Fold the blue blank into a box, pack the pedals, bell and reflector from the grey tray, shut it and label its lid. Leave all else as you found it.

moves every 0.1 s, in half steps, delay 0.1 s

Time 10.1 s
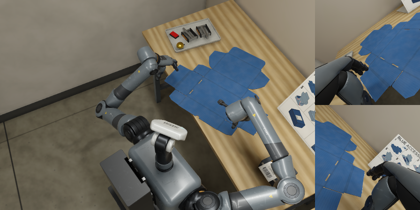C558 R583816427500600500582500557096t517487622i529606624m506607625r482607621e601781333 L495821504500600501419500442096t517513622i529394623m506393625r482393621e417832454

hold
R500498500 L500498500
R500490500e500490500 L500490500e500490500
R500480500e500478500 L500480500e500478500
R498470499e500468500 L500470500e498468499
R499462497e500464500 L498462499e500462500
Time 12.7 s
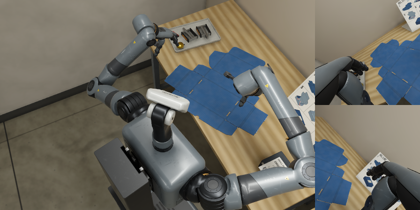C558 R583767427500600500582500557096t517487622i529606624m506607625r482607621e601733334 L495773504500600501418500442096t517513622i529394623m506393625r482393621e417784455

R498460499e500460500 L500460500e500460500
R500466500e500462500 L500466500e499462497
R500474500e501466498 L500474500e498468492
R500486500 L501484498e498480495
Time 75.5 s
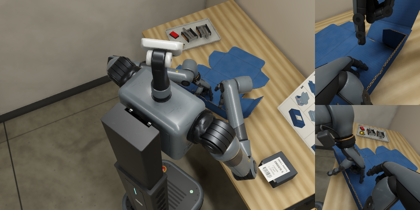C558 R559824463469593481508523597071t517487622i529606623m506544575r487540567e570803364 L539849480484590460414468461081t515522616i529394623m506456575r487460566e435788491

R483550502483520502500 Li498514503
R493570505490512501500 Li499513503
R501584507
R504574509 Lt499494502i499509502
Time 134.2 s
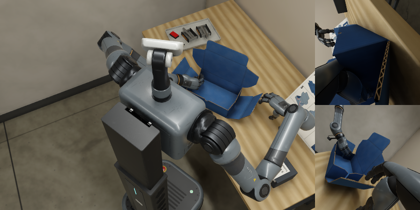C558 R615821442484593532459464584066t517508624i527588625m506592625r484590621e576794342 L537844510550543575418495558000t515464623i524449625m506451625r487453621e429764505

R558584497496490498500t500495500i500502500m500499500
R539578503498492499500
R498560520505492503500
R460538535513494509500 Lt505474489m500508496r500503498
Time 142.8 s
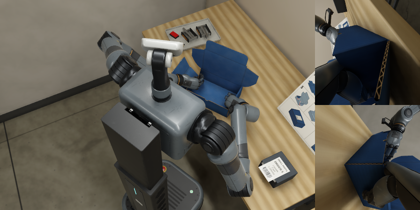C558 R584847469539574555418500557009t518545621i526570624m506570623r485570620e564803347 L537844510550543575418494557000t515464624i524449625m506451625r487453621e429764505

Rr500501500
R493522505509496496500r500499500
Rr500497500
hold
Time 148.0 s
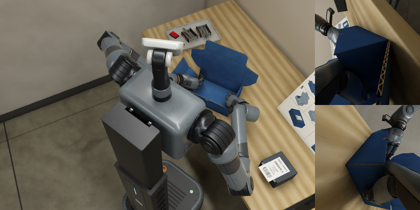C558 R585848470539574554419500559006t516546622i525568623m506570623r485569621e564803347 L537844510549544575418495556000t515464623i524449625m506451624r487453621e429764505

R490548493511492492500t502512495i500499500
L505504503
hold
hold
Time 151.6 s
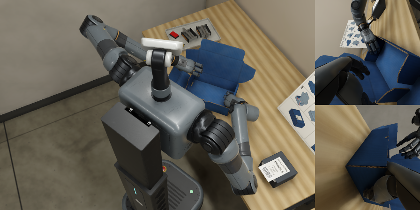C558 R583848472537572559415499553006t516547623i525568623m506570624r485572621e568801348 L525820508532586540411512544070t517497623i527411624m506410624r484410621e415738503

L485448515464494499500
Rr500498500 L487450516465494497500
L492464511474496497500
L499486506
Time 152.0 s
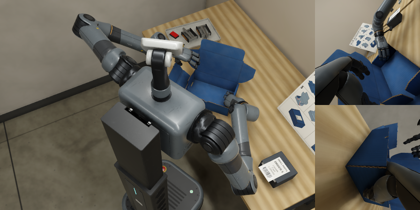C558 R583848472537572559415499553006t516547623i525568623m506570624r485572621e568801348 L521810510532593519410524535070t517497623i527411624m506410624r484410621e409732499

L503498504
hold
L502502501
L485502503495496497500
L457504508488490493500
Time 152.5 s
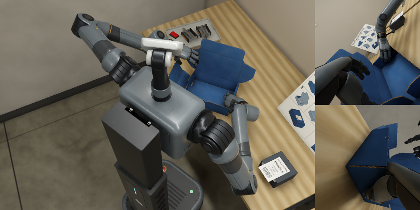C558 R583848472537572559415499553006t516547623i525568623m506570624r485572621e568801348 L521809510532593516410525534070t517497623i527411624m506410624r484410621e408731498

L438506510482486490500e459474458
L435506510482484488500e469454461
L438506510482484488500
L438508510482486490500
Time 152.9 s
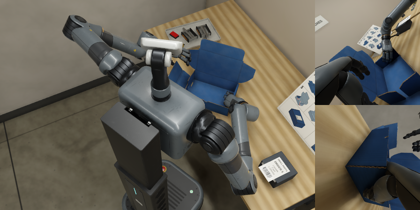C558 R583848472537572559415500553006t516547623i525568623m506570624r485572621e568801348 L510809511538592509409535523070t517497623i527410624m506410624r484410621e401725491

L434508521482484488500
L432506538481482485500
L444506561484484483500
L463512578491488484500
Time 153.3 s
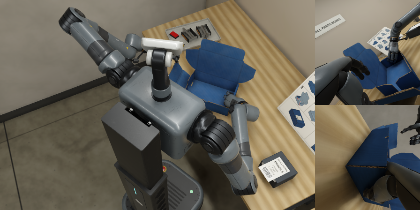C558 R583848472537572559415499553006t516547623i525568623m506570624r485572621e568801348 L496810515546589501412546508070t517497623i527410624m506410624r484410621e403714488

L470534563497492489500
L469560533499494493500
L464582503500496496500
L465592485500498496500
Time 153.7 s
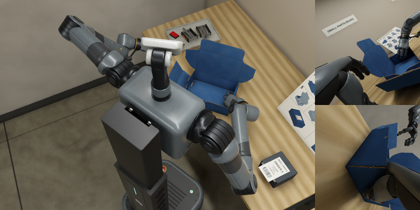C558 R583848472537572559415500553006t516547623i525568623m506570624r485572621e568801348 L488816527555584500416555500070t517497623i527410624m506410624r484410621e399726488

L484588475501500494500
L512574473500502491500
L544550474500504487500
L563526475499508481500
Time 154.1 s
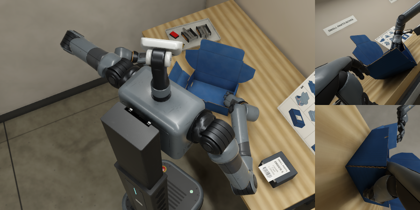C558 R583848472537572559415500553006t516547623i525568623m506570624r485572621e568801348 L484834523559581500419559500070t517497623i527410624m506410624r484410621e396745486

L571500477500512475500
L570482479500516470500
L568482471498518474500
L570490463497520480500
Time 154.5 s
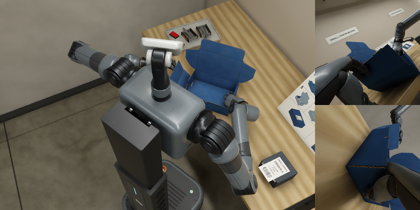C558 R583848472537572559415499553006t516547623i525568623m506570624r485572621e568801348 L498836517572569494432573506070t517497623i527411624m506410624r484410621e400759486

L571498457497522485500
L570500458497524489500
L568498462499524497500
L568494466502524505500i500499501
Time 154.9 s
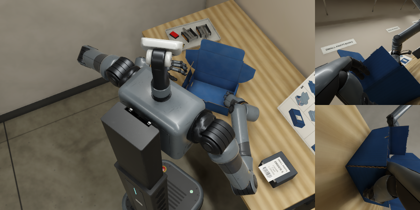C558 R583848472537572559415499553006t516547623i525568623m506570624r485572621e568801348 L513834508578559480443581514070t517497623i527411624m506410624r484410621e408769489

L562492470505522516500
L554492475509518525500
L541492483512512532500
L529490493514506533500
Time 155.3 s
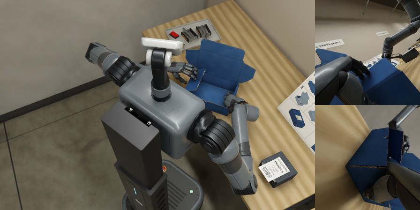C558 R583848472537572559415500553006t516547623i525568623m506570624r485572621e568801348 L525833501568567471438574526070t517497623i528409625m506410624r484410621e415769495

L515494497510502524500i500501499
hold
hold
L504502502m500499501
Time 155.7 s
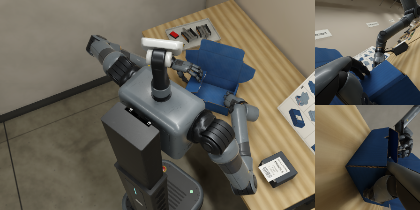C558 R583848472537572559415500553006t516547623i525568623m506570624r485572621e568801348 L528832500556579475428561533070t517497623i527411625m506410624r484410621e416762499

Lt500497500i500503500m500502500r500503500
L507504499507500513500t500494500i499506500m500505500r500505500
L511508497514500525500i499506500r500505500
L511510497519500533500t500499500i499506500m500505500r500505500
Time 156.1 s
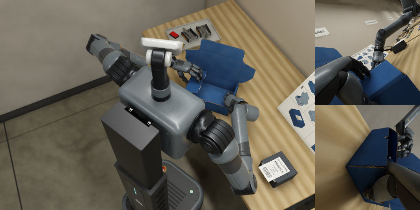C558 R583848472537572559415500553006t516547623i525568623m506570624r485572621e568801348 L528832500551583477425556535065t517494623i527414624m506411624r484413621e417761500

L508514498518500535500i499506500m500505500r500505500
L508520498518500535500m500505500r500505500
L508524498519500533500i500505500m500505500r500505500
L505524498519500533500i500505500m500505500r500505500
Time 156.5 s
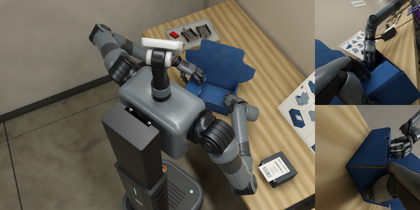C558 R583848472537572559415500553006t516547623i525568623m506570624r485572621e568801348 L529836500530595490414531540060t517494623i527419624m506416624r484419621e422753505

L504526500519498533500i500505500m500505500r500505500
L503526499520498531500i500499500m500505500r500505500
L500524500522498526500m500505500r500505500
L498520504520498513500m500505500r500505500
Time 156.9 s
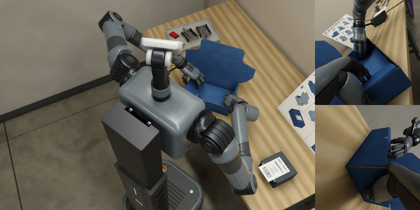C558 R583848472537572559415500553006t516547623i525568623m506570624r485572621e568801348 L529841500508600505409505541055t517494623i526422624m506422624r485425621e435741512

L495516504515500501500t500491500i500505500m500501500r500502500
L492516502514500496500
L494514503512500495500
L495514504512500495500t500494500i499507500m500503500r500502500
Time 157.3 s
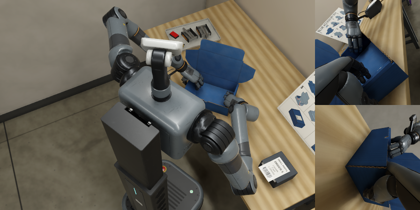C558 R583848472537572559416500554006t516547623i525568623m506570624r485572621e568801348 L527844501508598517409500541047t517487623i526423625m506423625r485428621e440737513

L496512503514500496500t500495500m500504500r500503500
L495512502514500496500i499507500m500504500r500504500
L495510504512500495500t500496499i499507499m500504499r500504500
L495506504t500496499i499507499m500504499r500504500
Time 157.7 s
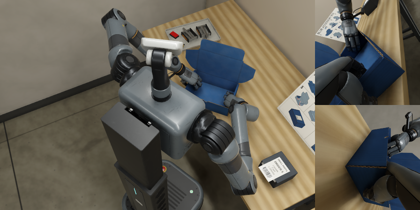C558 R583848472537572559416500554006t516547623i525568623m506570624r485572621e568801348 L526846501511596526409499541038t517482623i526427625m506427624r485431621e438739513

L495504504503500499500t500496500m500504500r500504500
L496504507m500503500
L496502507r500501500
Lt500498500i499507499r500502500
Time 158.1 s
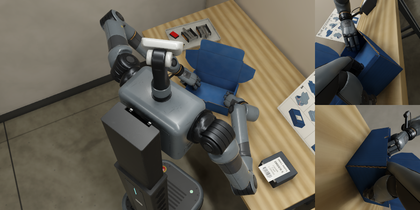C558 R583848472537572559416499554006t516547623i525568623m506570624r485572621e568801348 L525846502513595528409500542032t517478623i526428625m506430624r486434621e436740513

Lt500497499m500503499
Lt501496499i499508498r500502499
Lt501493499i499511498m500506499r500503499
Lt501494499i499512498m500506499
Lt500494499i499512498m500506499
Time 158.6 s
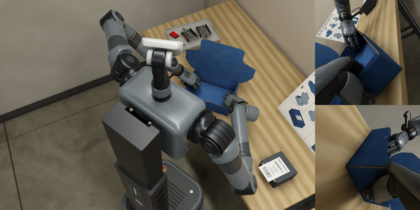C558 R583848472537572559416499554006t516547623i525568623m506570624r485572621e568801348 L525846502513595528409500542027t517473622i526429625m506431624r486434621e436740512

Lt500494499i499513498m500507499
Lt500493498i499513497
Lt501492498i499513497m500507498r500502499
Lt501491498i499513497r500502499
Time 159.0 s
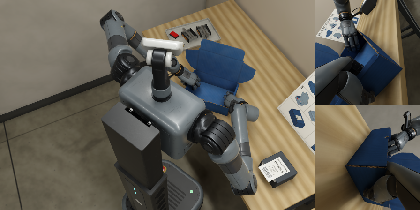C558 R583848472537572559416499553006t516547623i525568623m506570624r485572621e568801348 L525846502513595528409500542021t517470622i525432625m506434625r486436621e436740512

Lt501491498m500507498
Lt501488497i499515496m500509498
Lt502487496i499516495
Lt502486496i499517495m500510497
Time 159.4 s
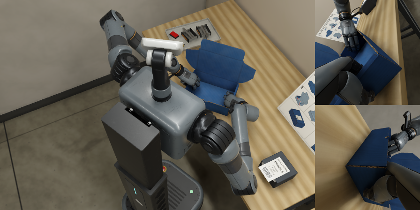C558 R583848472537572559415499553006t516547623i525568623m506570624r485572621e568801348 L525846502513595528409500542018t517468622i525433625m506435625r486436620e436740512

Lt502485496i499517495
Lt502485495m500510496r500502500
Lt503484494i499517494r500501500
hold
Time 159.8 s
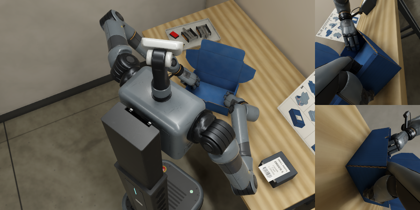C558 R583848472537572559415499553006t516547623i525568623m506570624r485572621e568801348 L525846502512595528409500542014t517467622i525436625m506436625r486437620e436740512

Lt503482494i498519494m500512496r500502500
Lt503481494
Lt504480493i498520493m500512495
Lt504479492r500503499
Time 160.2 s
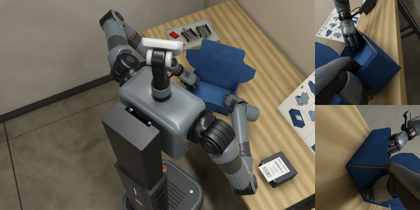C558 R583848472537572559415499553006t516547623i525568623m506570624r485572621e568801348 L525846502512595528409499541012t517466621i525437625m506438625r486438620e436740512

hold
Lt505478491i498520492m500512495r500503499
Lt505476490i498522491m500514494
hold
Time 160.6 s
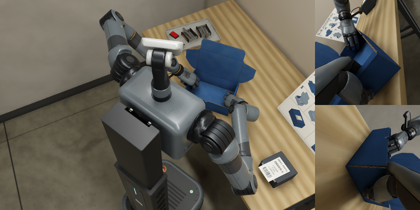C558 R583848472537572559415499553006t516547623i525568623m506570624r485572621e568801348 L525846502512595528409499541011t517465621i525438625m506438625r486439620e436740512

Lt505474489i498523491m500514494r500503499
L503500504
Lt506473488r500503499
Lt506472487i498523490m500514493
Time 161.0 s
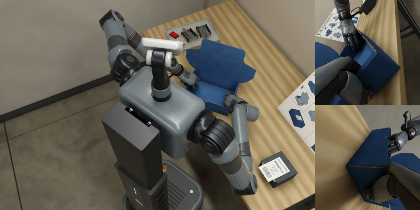C558 R583848472537572559415499553006t516547623i525568623m506570624r485572621e568801348 L525846502512595528409499542009t516465621i525439625m506439625r486439620e436740512

hold
Lt506471486i498524489m500515492r500504499
Lt506472487m500515493
L502504501509500496500t506478491i498520492m500513494r500503499
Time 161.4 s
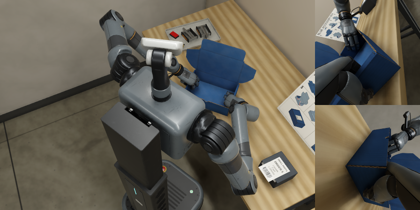C558 R583848472537572559415499553006t516547623i525568623m506570624r485572621e568801348 L525846502512595528409499541008t516464621i525439625m506439625r486439620e436740512

L502506501524500490500t506482494i499518493m500512495
L503508499531500485500t505485495i499516494m500511495
L504510502534500484500t505487496i499515495m500510495r500502500
L503512504534500484500t504488496i499513495r500501500e507524499
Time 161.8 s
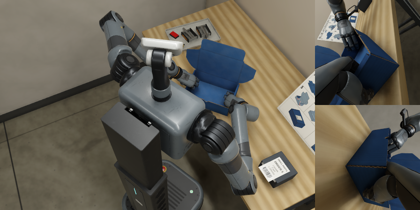C558 R583848472537572559416500554006t516547623i525568623m506570624r485572621e568801348 L525847502518589541409499542009t517465622i525440625m506440625r486440620e435742512

L503512504533500486500t504488497i499512496m500508496e512526499
Rr500498499 L503516504529500488500t504489497i499511496
L502520505524498490500t504488497i499510497m500507497
L501520507t504487496i499509497m500505497
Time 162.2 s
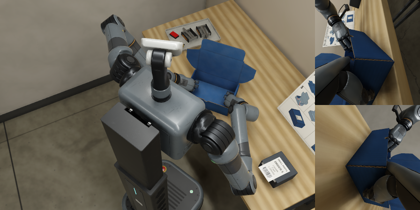C558 R583848472538572558416500554006t516547623i525568623m506570624r485571621e567801348 L526848502528575560410500543009t518467622i525442625m506442624r486441620e436747512

L501518507505500498500t501487496i499509497m500504498
Rr500499500
Lt501488496
Rt503514494 Lt501487496
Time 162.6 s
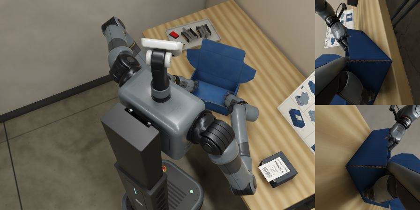C558 R583848472538572558416500554006t516547623i525568623m506570624r485571621e567801348 L526848503529572563409500542007t517467622i524443624m506443624r486441620e437749512

R499522497506490497500t504523489i499491498m500494499r500497500 Lt503478491i499514494m500507497r500502500
R499522497506484497500t505528485i499488497m500492498r500496499 Lt503474489i499516493m500508497
R499522497505480498500t505529485i499488497m500492498 Lt503473489i499517493m500509497
R501522498505478498500t505530484r500496499 L501518507r500502499
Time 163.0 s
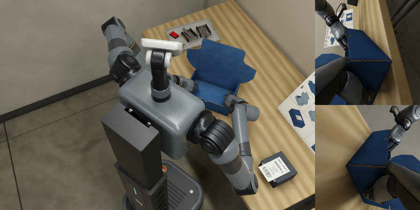C558 R583848472536572559414501552005t516546623i525566623m506568624r485570621e569800348 L525848503528572563409500541005t517466622i524445624m506444624r486442620e437749512

R502526496 L503522506t504474489r500502499
R502530496 L502526508m500507496
R502536496509486500500r500498500 L501532507
R502542496 L501536507
